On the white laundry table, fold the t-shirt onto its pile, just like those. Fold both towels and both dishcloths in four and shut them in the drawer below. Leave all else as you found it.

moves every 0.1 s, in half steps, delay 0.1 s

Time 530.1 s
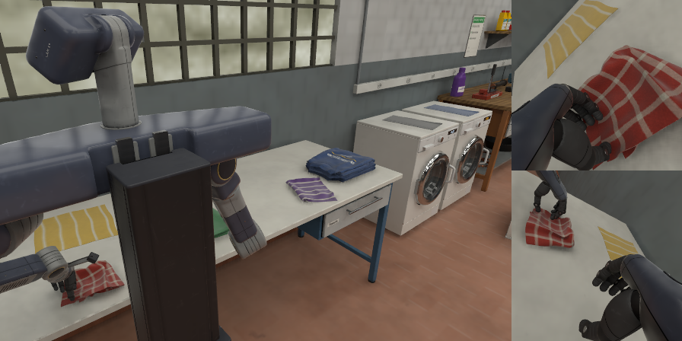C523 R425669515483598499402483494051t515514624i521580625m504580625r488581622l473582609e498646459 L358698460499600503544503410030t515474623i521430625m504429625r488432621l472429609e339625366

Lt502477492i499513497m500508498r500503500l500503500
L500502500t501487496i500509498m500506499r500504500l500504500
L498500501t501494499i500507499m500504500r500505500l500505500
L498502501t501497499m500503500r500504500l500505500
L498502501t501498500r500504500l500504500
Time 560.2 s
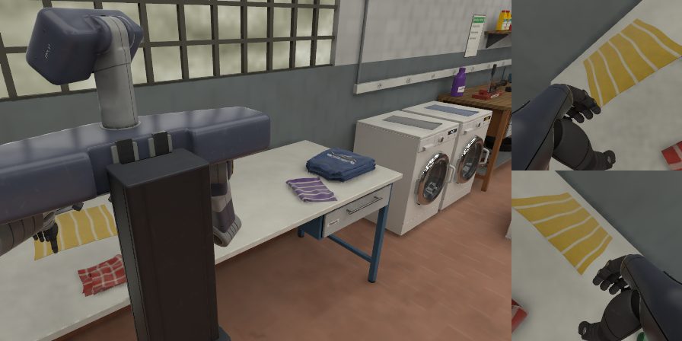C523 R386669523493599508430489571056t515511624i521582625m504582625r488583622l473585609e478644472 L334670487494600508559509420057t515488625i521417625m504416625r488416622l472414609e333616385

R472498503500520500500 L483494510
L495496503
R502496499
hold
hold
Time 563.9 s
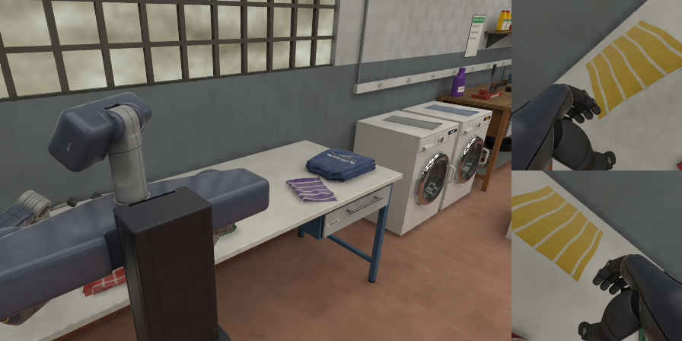C523 R379669524494599508442490581056t515511624i521582625m504582625r488583622l473585609e462664491 L330669490494600508559510420057t515489625i521417625m504417625r488416622l472414609e326633389

hold
hold
B501500500
B507500500
B516500499
B525499499
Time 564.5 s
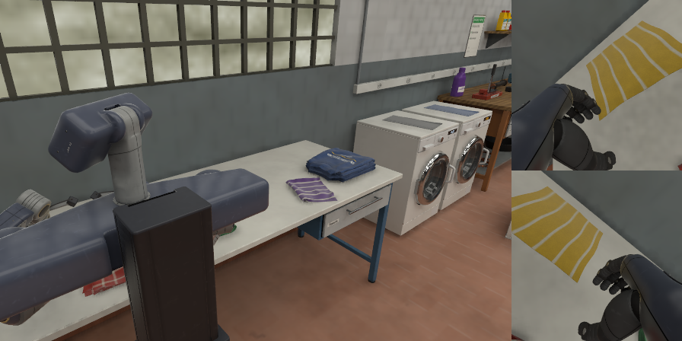C523 R378668525494599509442489581056t515511624i521582625m504582625r488583622l473585609e462665492 L329668491494599508559510420057t515489625i521417625m504417625r488416622l472414609e325633390

B534499498
B542499498
B547499498
B549499498
B551499498
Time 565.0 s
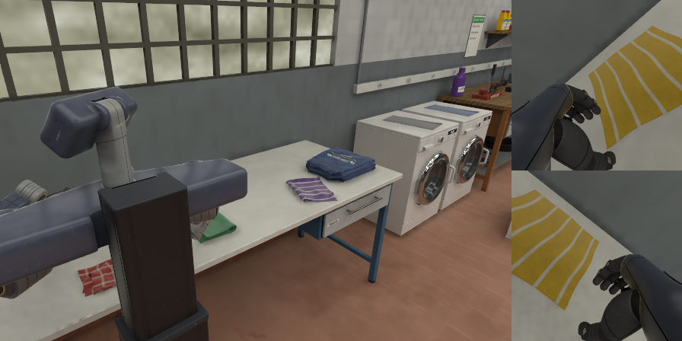C523 R365669543494599508442490581056t515511624i521582625m504582625r488583622l473585609e450664508 L316669509494600508558510419057t515489625i521417625m504417625r488416622l472414609e313633407

B550499498
B548499498
B543499498
B537500498
B529500498
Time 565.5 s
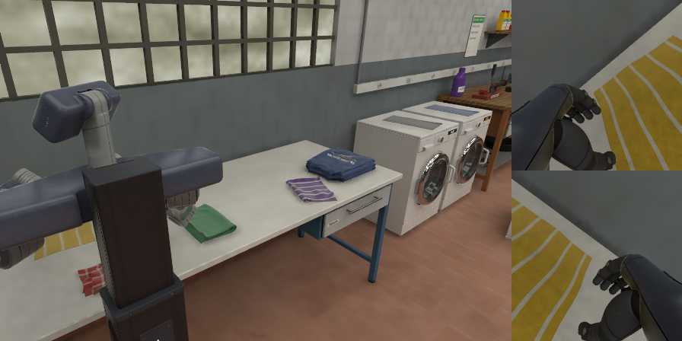C523 R350669565494599508443490582056t515511624i521582625m504582625r488583622l473585609e434665529 L300669531494600508557510419057t515489625i521417625m504417625r488416622l472414609e297633428

B521500499
B511500500
hold
hold
R486510516500500500500 L486510516500500500500r500501500l500501500 B500500500
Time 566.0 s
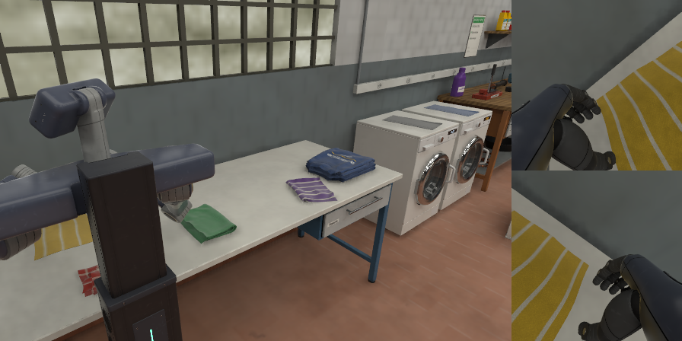C523 R346669570494599508443490582056t515511624i521582625m504582625r488583622l473585609e429665536 L296669537494600508557510419057t515489625i521417625m504417625r488416622l472414609e290633436

R467528539497500499500t500502500i500499500l500499500 L465528538499500498500
R459534548496500498500t500501500 L456536548496502498500t500495500i500503500m500502500r500501500
R460530546r500499500l500499500 L458532547t500498500i500501500r500501500l500501500
R463528539499500498500m500499500 L462528542500500500500t500496500i500502500e513496537
R466526540t500501500l500499500 L463526539500500500500t500499500r500501500l500501500
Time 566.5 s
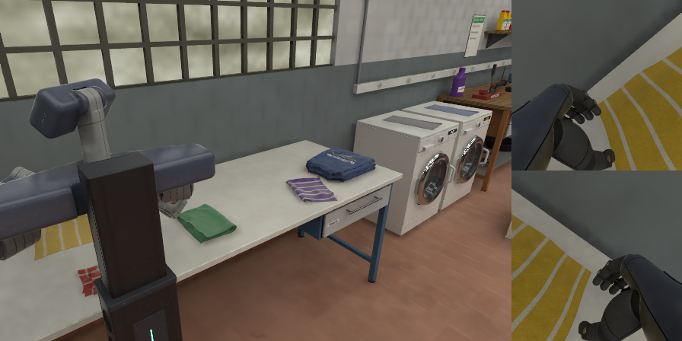C523 R337677581496600506443493582055t515512624i521582625m504582625r488583622l473584609e424661538 L286676547496600506557507418053t515487625i521419625m504419625r488417622l472416609e293634443

R464528541498502501500t501505500i500497501r500499500 L462526542499500498500t500501500i500501500r500501500
R462530542498502501500t501500500i500500501r500499500l500499500 L460530543499500498500t500501500m500501500r500502500l500501500
R463528543499500498500t500504500i500497500m500498500 L460532543r500501500
R466526540499500498500t500499500i500500499m500499500 L464530541500502500500
R478524525 L478526525
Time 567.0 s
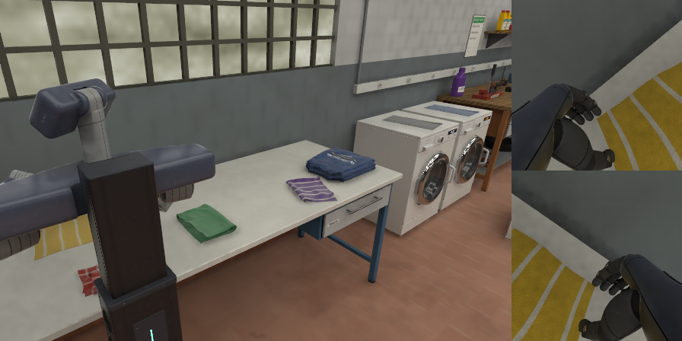C523 R327685593498600504444496582050t515515624i521579625m504581625r488581622l473583609e415655539 L275685559497600504557505418052t515487625i521420625m504420625r488419622l472417609e299634455

R492522510i500501500 L492522510500500500500
R498520504500500500500 L498520504
R499522503 L500520504500500500500
R498522504 L498522504
R498522504498500501500 L498522504499500498500
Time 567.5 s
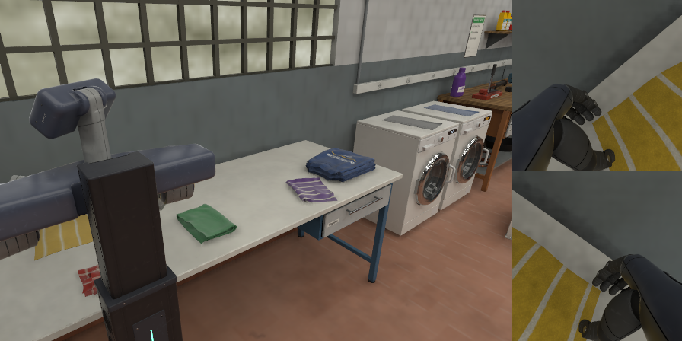C523 R324692596499600503444497583052t515514624i521580625m504580625r488581622l473583609e410652538 L272692563498600503556504417052t515487625i521420625m504420625r488419622l472417609e304635461

R498516501 L500516500
R502510499 L503510498
R502506499 L502506496
R502506499 L501506497
R501506497 L502506499
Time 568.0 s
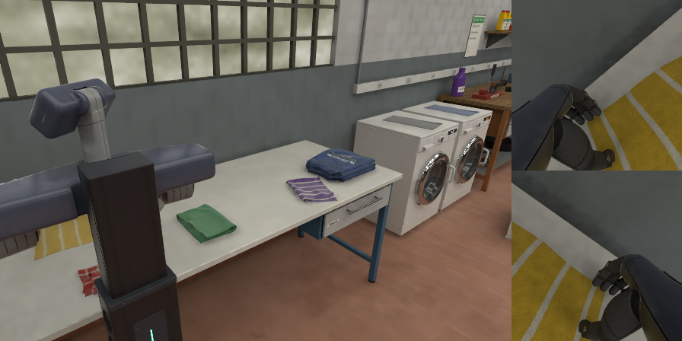C523 R323696596498600502444497583052t515514624i521580625m504580625r488581622l473583609e410653538 L272696563499600503556503417052t515487625i521420625m504420625r488419622l472417609e306637463

R503508498 L503506498
R503508498 L502506496
R502506499 L502506496
R501502497
hold
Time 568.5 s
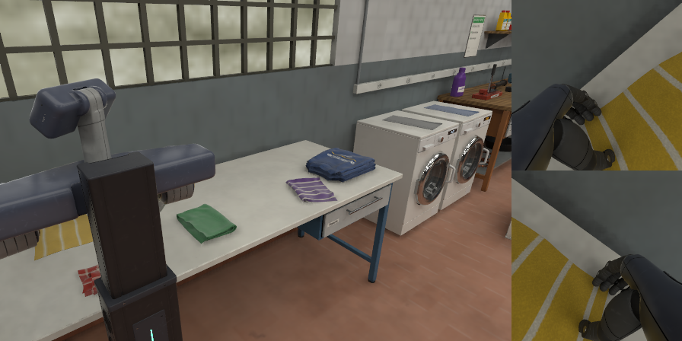C523 R323698596498600502444497583052t515514624i521580625m504580625r488581622l473583609e410653537 L272698563499600503556503417052t515487625i521420625m504420625r488419622l472417609e307638464

R503500498
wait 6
R502498496t500503500i500499500m500499500r500494500l500494500 L504498495t500498500i500501500m500501500r500506500l500506500
R504498495t500508500i500496500m500498500 L506498494t500492499i500504499m500502499
Rt500502500i500499500m500499500r500495500 L505498492t500499500i500501500m500501500
R504498495t500507499i500496500m500497500r500497500l500497500 Lt500494499i500504500m500503500r500504500l500503500
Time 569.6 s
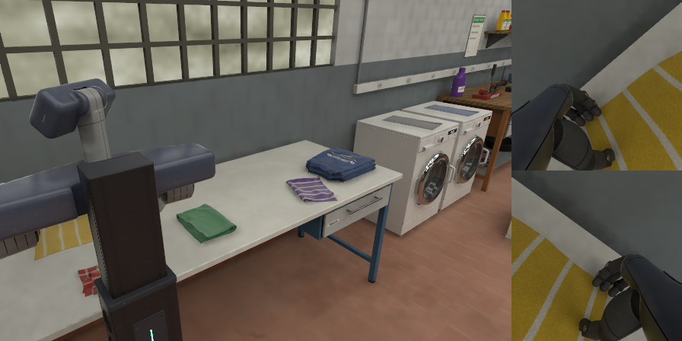C523 R324698596498600502444497583048t515516624i521579625m504580625r488577622l473578609e410654537 L272698563499600503556503417048t515484624i521421625m504421625r488423622l472422609e306638463

R504500495t500502500m500497500r500499500l500499500 L504498495t500498500r500501500l500501500
R504500495t500503500i500498500m500499500r500498500l500498500e500496504 L506498494t500496500i500505500m500505500r500503500l500502500
R504498495t500509499i500495500m500497500r500497500l500497500 Li500504500m500505500
R504498495t499503500m500495500r500496500l500496500 L504500495t500496500i500505500m500505500r500504500l500504500
Ri500495500 L503500493t500499500i500501500m499500500
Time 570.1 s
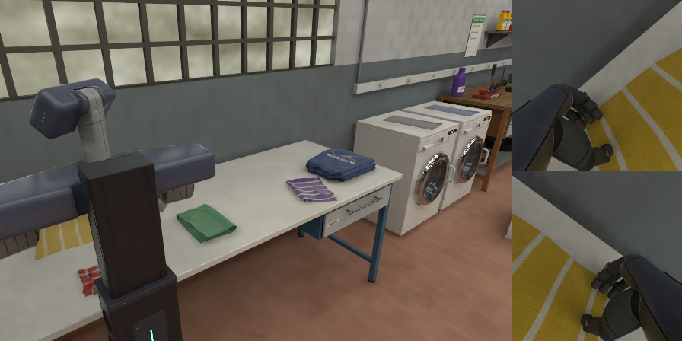C523 R324698595498600502444497583037t516523624i521574625m504577625r488573622l473575609e411654537 L273698562499600503556503417038t515479624i521427625m504426625r488428622l472425609e306638462

R504498495t500501501i500495500m500495500r500496500l500497500 L505498492t500494499i500503500m500501500r500504500l500504500
R503498493m500495500 Lt500498500i500503500m500503500
R504500495t500503500i500499500m500499500r500495500l500495500 L504498495t500498500i500502500m500501500r500503500l500503500
R504500495i500497500m500497500r500497500l500497500 L503498493t500492498i500504499m500503499r500503500l500504500
R504500495t500504499i500498500m500499500r500495500l500495500 L505498492t500497500i500505500m500505500r500504500l500504500e496494500
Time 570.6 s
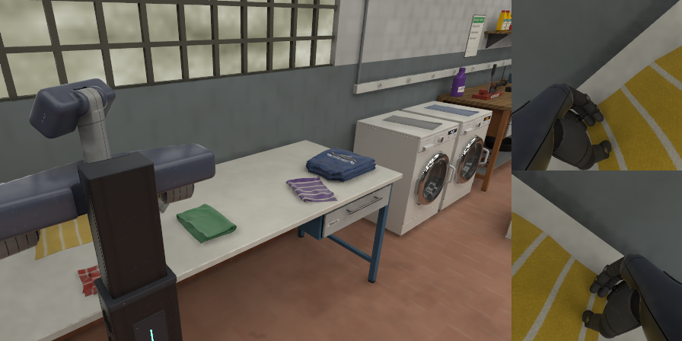C523 R325698594498600502444497583026t515527625i521567625m504569625r488567622l473570609e412655537 L274698561499600503556503417029t515475624i521432625m504430625r488433622l472430609e305639461

R504500495t501509498i500495499m500497499r500497500 Li500504500m500504500
R504498495t500503500i500495500m500495500r500497500l500496500 L504498495t500500502i500503501m500504501r500504500l500504500
R504498495t500501501r500498500 Lt500498501i500504500m500505500
R504498495t499500501i500497500m500496500r500496500l500497500 L504498495t500496500i500505500m500505500r500504500l500504500
R504498495t499502500i500497500m500495500r500497500 L506498494t500494500m500505500
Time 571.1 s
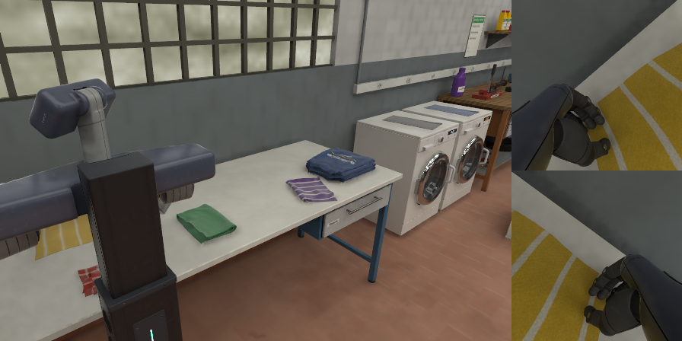C523 R325698593498600502444497583015t516532624i521562625m504564625r488562622l472564609e413656537 L274698560499600503556503417019t515471625i521437626m504436625r488438622l472436609e304638460

R504498495t500504499m500498500r500495500l500496500 L505498492t500495499m500501500r500504500l500504500
R504500495t501512496i500493498m500497499r500496500l500496500 L503498493t501489497i500505498m500502499r500504500l500505500
R504500495t500501500i500497500m499497500 L504498495t500496500i500505500m500505500r500505500l501505500
R504498495t499500501i500497500m499496500r500495500l500495500 Lr500505500l501505500
R504498495i500498501m500496500r500495500l500495500 L504498495t499500501i500502501m500504500r500505500l500505500
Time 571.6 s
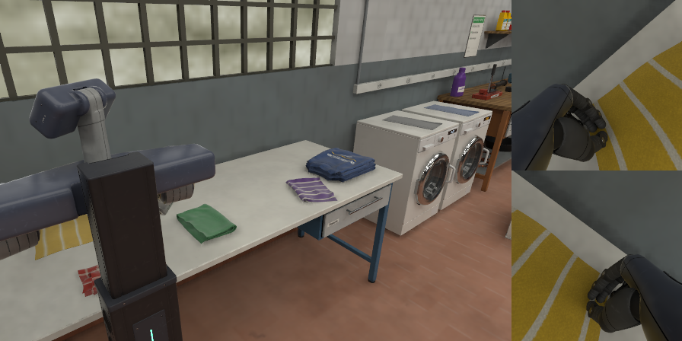C523 R326698593498600502444497583001t516541622i521555624m504559625r488556622l472558609e414657537 L275698559499600503556503417003t516460623i521444624m504441625r488444622l472443609e303638458

Rt500501501i500496500m500495500r500494500l500495500 Lt499497500i500505500m500505500l500503500
Rt500503500i500496500m500495500r500494500l500494500 Lt500496500i500504500m500505500
Rt500503500i500495500m500495500 Li500502500m500502500
Rt500504500i500496500m500495500 Lt501494498i500505498m500501499
Rt500504500i500495499m500495500 Lt501487495i499509497m500503498
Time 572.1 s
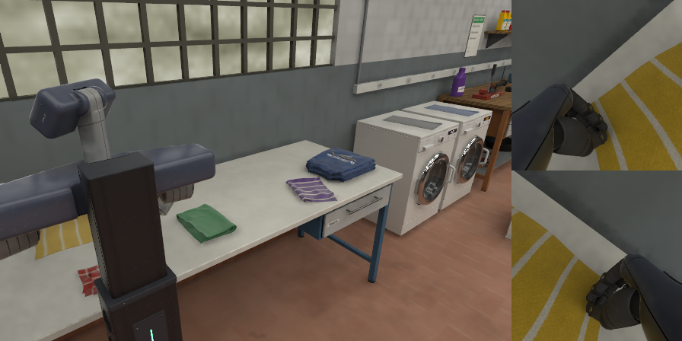C523 R326698592498600502444497583000t515539624i521552626m504552625r488548622l472550609e414657537 L275698559499600503556503417000t515459625i521448626m504448625r488449622l472447609e302639458

R502498496t500505500m500496500 Lt501487495
R503494493t500506500 L504494495t501497499i500504499m500501500
R506490491t501507499 L508490490
R508488490t501507498i500496499m500497499 L509486488
R508488490t502515494i499492497m501495498 L509486488
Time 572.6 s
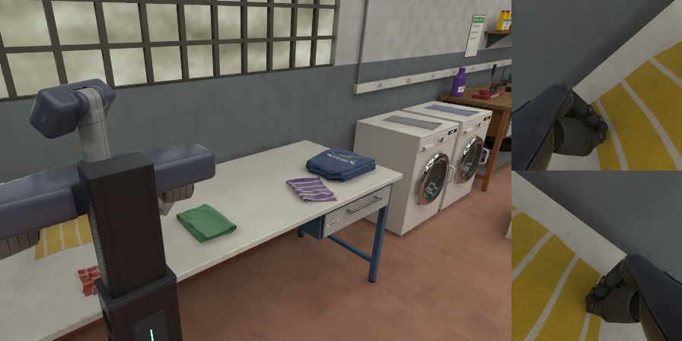C523 R327697591498600502444497583000t514540626i521550625m504548626r488547622l472549609e415658537 L276697558499600503556503417000t515458624i522449626m504449625r488449622l472447609e302639457

R509486488t503522491i498488495m501493497 L509486488
R510484485t500501499i499500500m500503499r500504500l500503500 L510486485
R510482485l500504500 L511484484i499503499
R512482486 L511482484t500497499
R512484486t501507498i500496499m501500500 L511482484
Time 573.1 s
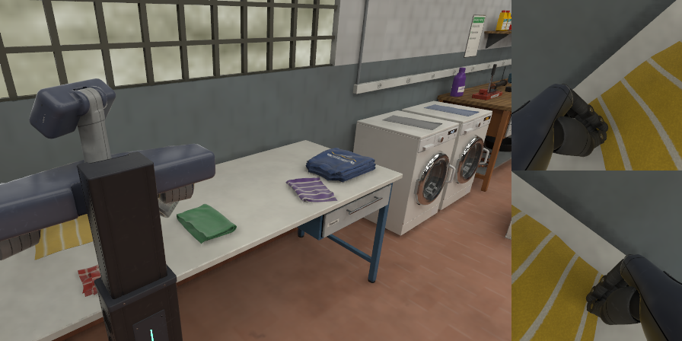C523 R329694588498600502444497583000t514541625i521551626m504549625r488550622l472552609e417659537 L278693555499600503556503417000t515458624i522449626m504449625r488449622l472447609e299638452

R511486487t501505499i500497499 L511484487
R505490490 L506492491498500501500
hold
R502498499t501503499
L502498499
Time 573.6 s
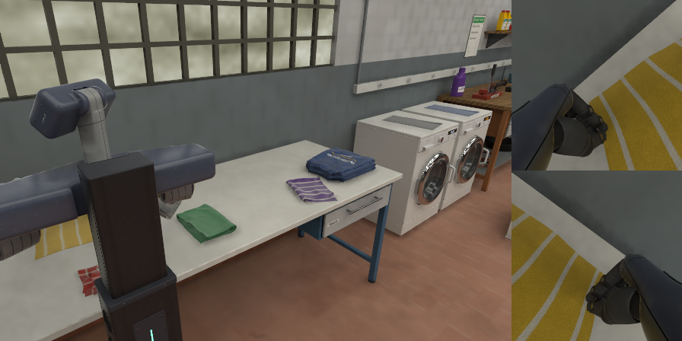C523 R331691585498600502444497583000t514542625i521552626m504550626r488551622l472553609e419661536 L280691552498600502556503417000t514458624i521449626m504449625r488449622l472447609e297638450

hold
Rt501504499
Li500502499
R502496499
hold
hold
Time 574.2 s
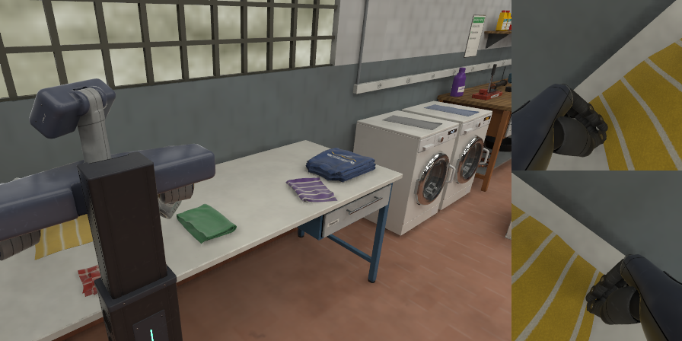C523 R331691586498600502444497583000t514542625i521551626m505550626r488551622l472553609e419660536 L280691552498600502556503417000t514458624i521448626m504449625r488449622l472447609e297638450

Li500503499
hold
R498500501i500498499 L500500500t501497499
R494502509t501500499i500501500m499502500r500503500l500502500 L495502510t501500499i500500499m500498500r500498500l500498500
R489504516t500498500i500505501m499504500r500504500l500503500 L490504518t500504500i500495500m500495500r500495500l500495500
R486506520t500489500i500510500m500510500r500513500l500510500 L487504522t500511501i500492500m500488501r500493499l500489500
R486508523t500496500i500503499m500505500r500504500l500504500 L486506520t500506501i499494500m500494501r500494500l500494500
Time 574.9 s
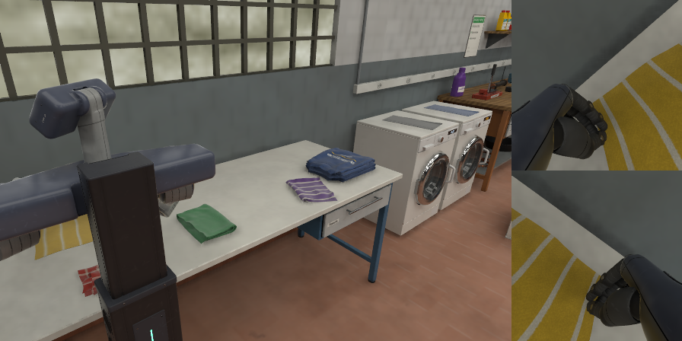C523 R329691588498600502444497583000t514541624i521555626m504553625r488554622l472556609e417659537 L278692555499600502556502417000t514460624i522446625m504446625r488446622l472443609e299638453

R486506523t501490500i500509499m500510500r500508500l500507500 L487506522t501511501i499489500m500489501r500492500l501491500
R488506519t501497500i500502500m500503500r500501500l501503500 L486504520t501503500i499495500m500497500l500496500
R490504515t500490500i500510500m500510500r500509500l501509500 L490504515t500510500i500490500m500491500r500491500l500491500
R492506510t500497500i500503500m500503500r500504500l500505500 L494506509t500503500i500497500m500498500r500495500l500497500
R494506509t500490500i500510500m500510500r500509500l500510500 L495508508t500509500i500492500m500492500r500490500l500491500
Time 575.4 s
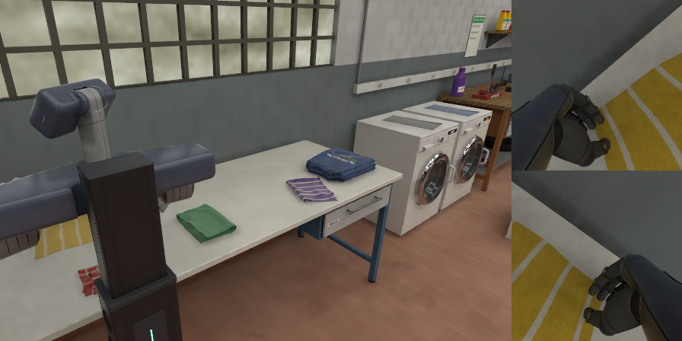C523 R325694594498600502444497583021t515529625i521565626m504565625r488565622l473567609e412655538 L274694561499600502556502417025t515473625i521433625m504433626r488434621l473431609e303637460

R495508508t500497500i500502500m500503500r500503500l500503500 L494508509t500503500i500497500m500497500r500496500l500497500
R495508508t500490500i500509500m500509500r500509500l500509500 L495506510t500508500i500492500m500492500r500492500l500492500
R495508508t500493500 L495506508
R498506504 L499506503
R500504500 L501506497
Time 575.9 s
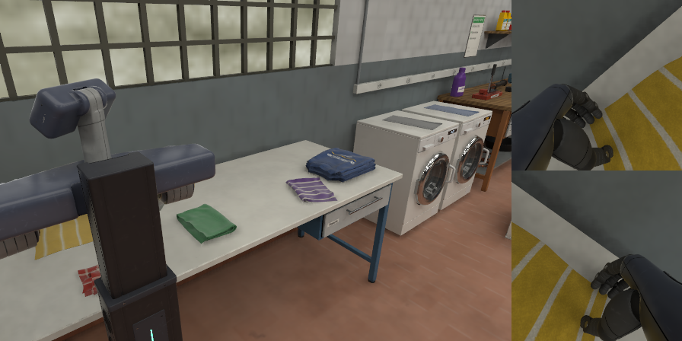C523 R323696597498600502444497583042t515518625i521575626m504575625r487576622l472578610e409653538 L272696564498600502556502417043t515482625i521424625m504424626r488424621l473422609e307636464

R502504499 L503504498
R503504498 L503504498
R503502498
hold
hold
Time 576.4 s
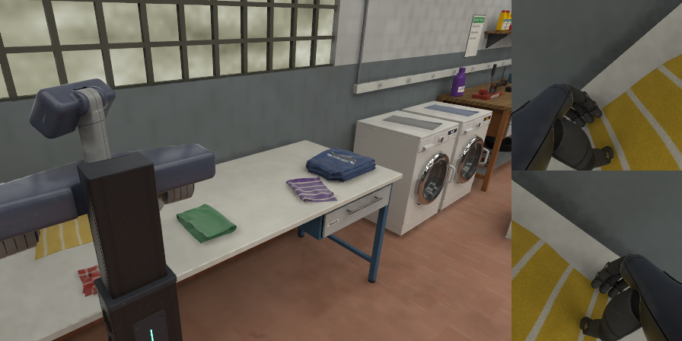C523 R323698597498600502444497583044t515517625i521576626m504576625r487577622l472578610e409653537 L272698564498600502556503417044t515483625i521424625m504424626r488423621l473421609e308637465

R501502497 L500500496
R501504497 L501504497
R503504498 L502504496
R503506498 L502504496
L502506496
hold
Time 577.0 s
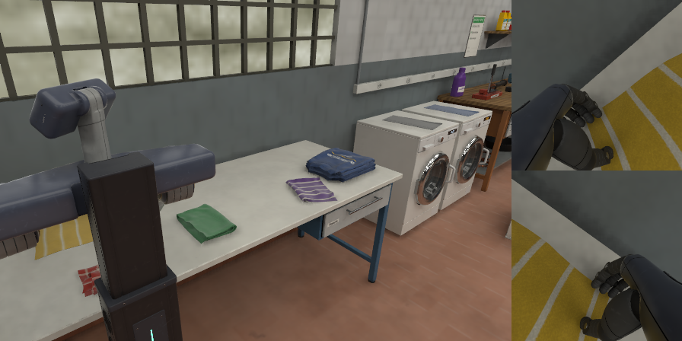C523 R323698597498600502444497583044t515517624i521576626m504576625r487577622l472578610e409653537 L272698564498600502556503417044t515482625i521424625m504424626r488423621l473421609e308637465

hold
R502506496t500502500i500498500m500498500r500498500l500499500 L502506496t501499500i500502500m500502500r500502500l500502500
R504506495t500504500i500496500m500496500r500496500l500497500 L504506495t501497500i500504500m500504500r500504500l500504500
R504506495t501507499i500496499m500498499r500494500l500494500 L505504492t501492499m500502499r500506500l500506500
R504506495t501503500i500496500m500497500r500496500l500499500 L505504492t502484498i500507499m500504499r500505500l500505500
R504506495t501504500i500497500m500499500r500495500l500494500 L504504495t502479495i500510498m500505498r500504500l500504500
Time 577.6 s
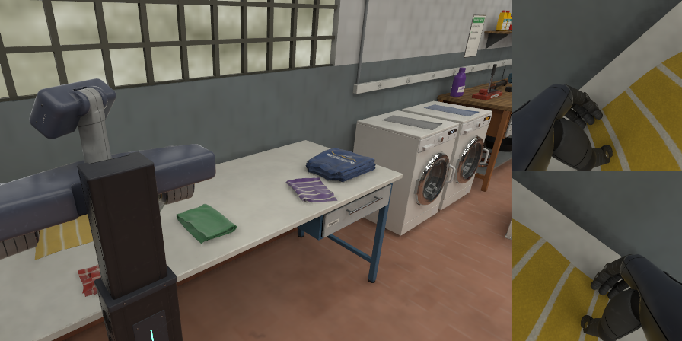C523 R323698596498600502444497583038t515520624i521573625m504573625r487573622l472575610e409653537 L272698563498600502556502417038t515479624i521427625m504427625r488427621l473425609e307638465

R506504494t501508499i500495499m500497500 L504504495t502483496i500509498m500506499r500503500l500503500
Rt500499500i500499500m500499500 L506502494t501489496i500507498m500506499r500504500l500504500
R506504494t501506499i500496499m500497499r500497500l500496500 L505500492t500499500i500503500m500503500r500504500l500504500
R506504494t501512497i500493499m500496499r500497500 L505500492t498514505i500497502m500500502r500501500l500501500
Rt502517496i499490498m500494499 Lt498511505i500495502m500497502r500503500l500503500
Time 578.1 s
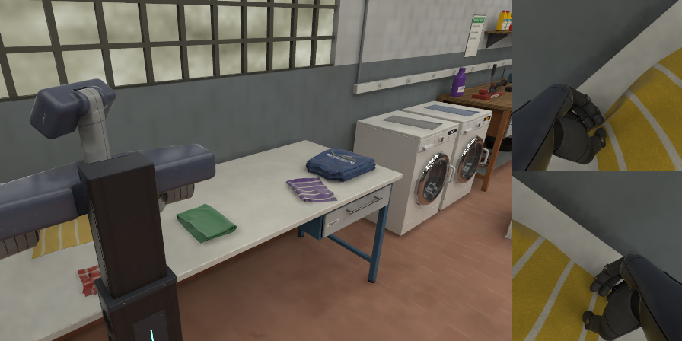C523 R324698595498600502444497583028t515526623i521568625m504571625r487567622l472569610e410654537 L273699562498600502556503417007t517458619i521438623m504435623r488434621l472432609e306638463

R505502497i499492498r500497500l500498500 L503500493t500500501i500500501m500500501l500503500e498496501
R504500495t501509498i500494499m500495500r500496500l500497500 L505502492t500504501i500500501m500501500r500504500l500504500e496496498
R504500495t500505499i500495499m500496500r500496500l500496500e503496505 Lt500497500i500503500m500502500l500503500
R506500494t500504499m500496499r500496500l500496500 L505502492t501490497i500506498m500504499r500503500
R506500494t500504499i500495499m500496499r500496500l500496500 Lt501483494i500509497m500505498l500502500
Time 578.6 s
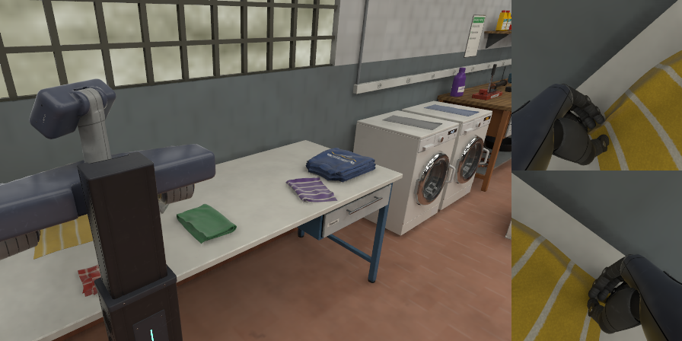C523 R325699594498600502444497583001t517544620i521557623m504563624r488562622l472564610e412655537 L273698561498600502556503417016t516466623i521436625m504434625r488438621l472436609e305638461

R504500495t500504499i500495499l500497500 L506502494t501486495i500508498m500505499r500502500
R504500495t500505499m500497500r500497499l500497500 L506500494
R506500494t500505498i500495499 L505500492r500501500l500501500
R504500495t500505498i500495499m500497500r500498500l500498500 L505500492t501492497i499506498m500503499r500502500l500502500
R504500495t501505498i500494499r500498500l500498500 Ll500502500
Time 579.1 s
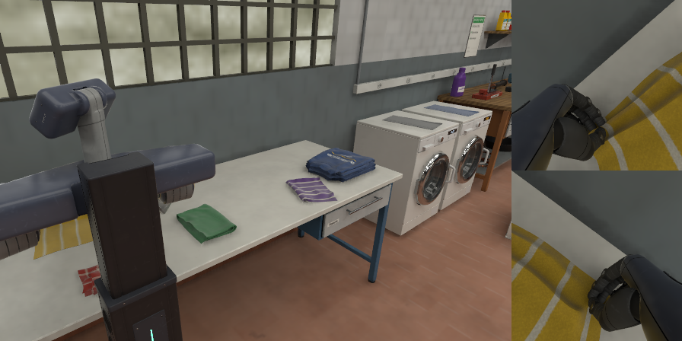C523 R325699593498600502444497583000t516546620i521555623m504559623r487557621l472559610e413656537 L274699560498600502556503417000t516456621i521441624m504439624r488440621l472438609e304638460

R503500493t501505498i499494498m500497500r500498500 L504500495
Rt501506498i499493498r500498500l501498500 L503500493i500507498l500501500
R502500496t500493505i500499502m500498502r500495500l501494500
Rr500495500 Lt501491496r500501500
Rt500496503i500496500m500497501r500495500l500494499 Lt501491497
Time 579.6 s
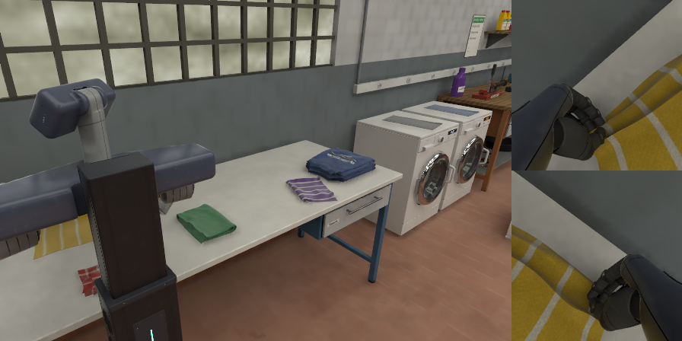C523 R326698593498600502444497583000t515545621i521554625m504555624r487553622l472555610e414657537 L275699559498600502556503417000t516456621i521441624m504440624r488442621l472440609e303639459

Rt500503501i500494499m500495500r500496500 Lm501503500
Rm500495500 Ll500501500
Rt500505500i500495499m500495500l500499500 L503500498t501491496i500508498r500501500
R503502498t501506499i499497499m500499500 L505498497t501490496m500504499l500501500
R506498494t501511496i499492497m500498498 L506494494
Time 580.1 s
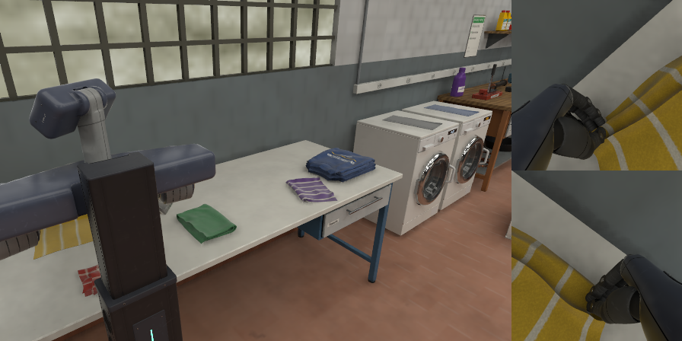C523 R326698592498600502444497583000t514542625i522551626m504550626r487547622l472549609e414657537 L275699559498600502556503417000t516455621i521441624m504440625r488443621l472441609e303639459

R508494493t502518492i498488495m501496497 L506492494r500501500l500501500
R505490492t503521491i498485494m501494497 L505488492i499509497m500504498
R505488492 L505486492t501489496l500501500
R506488491 L506488491
R508490493 L506490491
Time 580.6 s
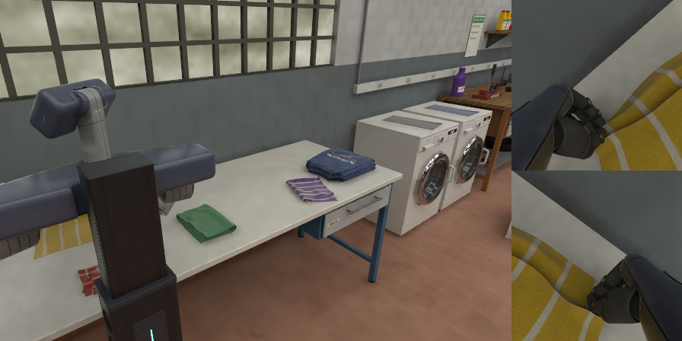C523 R327697591498600502444497583000t513544624i518551626m504549625r487547622l472549609e415658537 L276697558498600502556503417000t516456622i521441625m504442624r488445621l472443609e302639456

R504492495 Lt501489495i500510497r500501500l501501500
Lm500504499
L503498498
Lt501488495
hold
Li499510496m500505498r500501500
R502498499t504517493i502488495m500497498r500501500l500501500 Ll500501500
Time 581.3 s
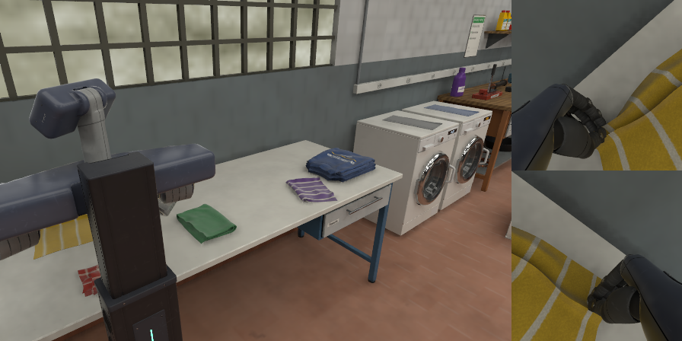C523 R328695590498600502444497583000t513544624i518551626m504549625r487547622l472549609e416658537 L276696557498600502556503417000t516456622i521441625m504442625r488446621l473444609e301638455

R500496500500498500500t503509497i502494498m500499499r500503500l500503500
R499494503t502494500i501505500m500508501r500506499l499512501
R499494503500498500500t501488500i500509500m500510500r500512500
R499496503500498500500t501491500i500507499m500508500l500506500
R498496501500498500500t500490500i501510500m500509500r500507500l501505500
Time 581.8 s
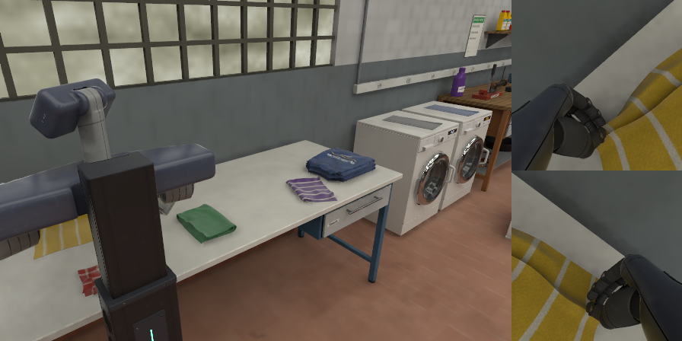C523 R327695591498600502442497582005t515537624i521557626m504557625r487556621l472560610e415657537 L277696557498600502556503417000t516456622i521441625m503442625r488446621l473445609e301638455

R498498501i500506500m500506500r500506500l501507499
R499498503t500492500i500508500m500508500r500507500l500507500
R499500503t500493500i500506500m500506500r500509500l500508500
R499500503t500493500i500507500m500507500r500507500l500507500
R498500504t500493500i500506500m500506500r500507500l500508500
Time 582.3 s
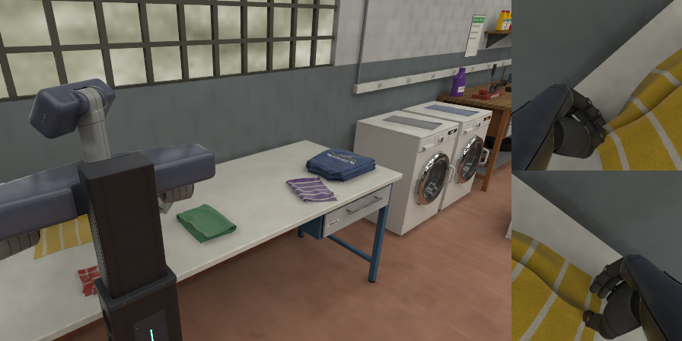C523 R326695592498600502442498581027t515526624i521568625m504568625r487568621l472569610e414656538 L277696557498600502556503417000t516456622i521441625m503442625r488446621l473445609e301638455

R498500504i500505500m500506500r500506500
R499502503t500493500i500506500m500506500r500507500l500508500
R499502503t500491500i500509500m500508500r500509500l500509500
R499502503i500507500
R500504500m500504500
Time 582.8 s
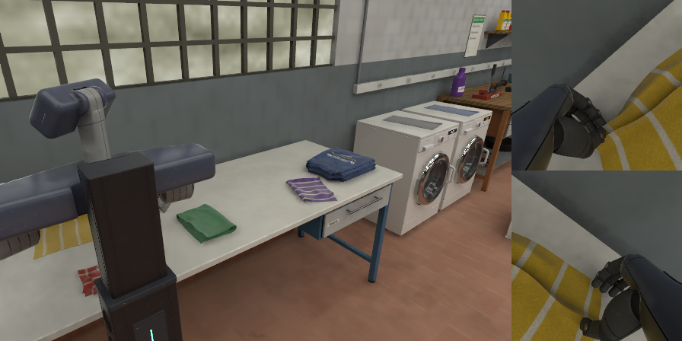C523 R325695593498600502442498581049t515515624i521579625m504579625r487580621l472582610e413655538 L277696557498600502556503417000t516456622i521441625m503442625r488446621l473445609e301638455

R501506497
R502508496
R503508498
R502508499
R502508499
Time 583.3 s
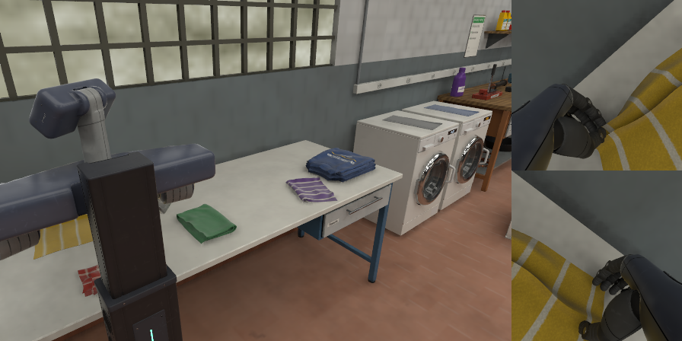C523 R325698594498600502442498581054t515512624i521581625m504581625r487582621l472584610e413656537 L277696557498600502556503417000t516456622i521441625m503442625r488446621l473445609e301638455

R502506499
R503506498
Rt501500500
hold
Rt501500501
Rt501502501i500499500m500499500r500499500
Rt501504500i500498500r500494500l500494500
R505508497t501510499i500495500m500498500
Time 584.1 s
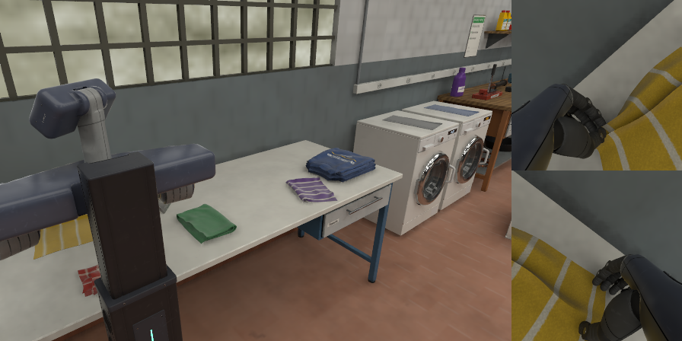C523 R325698594498600502442498581054t514512624i521581625m504581625r487582621l472584610e413656537 L277696557498600502556503417000t516456622i521441625m503442625r488446621l473445609e301638455

Rt502515498i500493499m500497499
R505506497t501502500i500499500m500499500r500497500l500498500
R505506497t501506500i500496500m500496500r500496500l500496500
R504504495t501510499i500493500m500495500r500496500l500496500
Rt501513498i500491499m500494500r500497500l500497500
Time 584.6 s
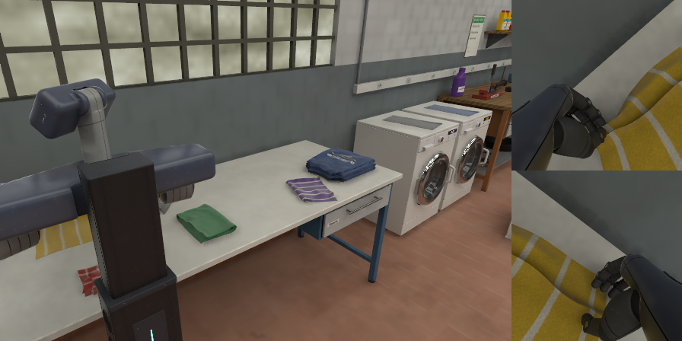C523 R326698593498600502442498581040t515522623i521576625m504578625r487574621l472577610e413656537 L277696557498600502556503417000t516456622i521441625m503442625r488446621l473445609e301638455

R505504497t501513497i500492498m500494499r500496500l500496500
R505504497t500509498i500493498m500494499r500495500l500495500
R504502495t500502500i500496500r500495500l500495500
R506502494t500502500i500497500m500496500r500496500l500496500
Rt500500501r500496500l500496500
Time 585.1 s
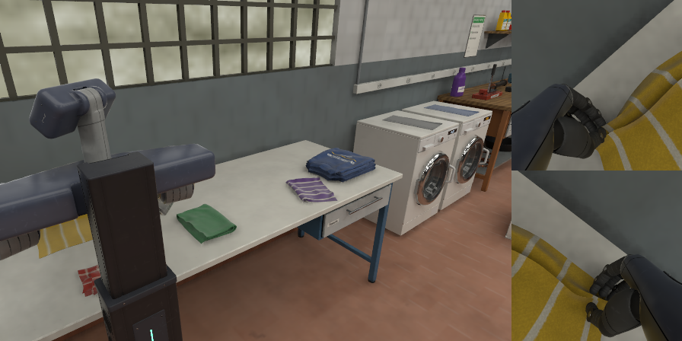C523 R326699592498600502442497581014t516537621i521564623m504569624r487568621l472570610e414657537 L277696557498600502556503417000t516456622i521441625m503442625r488446621l473445609e301638455

R504502495t500504499i500497499m500497500
R504500495t500502500i500497500r500497500l500497500
Rt500505499i500496500m500497501
R505500497t500505499i500496500r500498500l501498500
Rt500505498i500496499m500497500r500497500l501497500
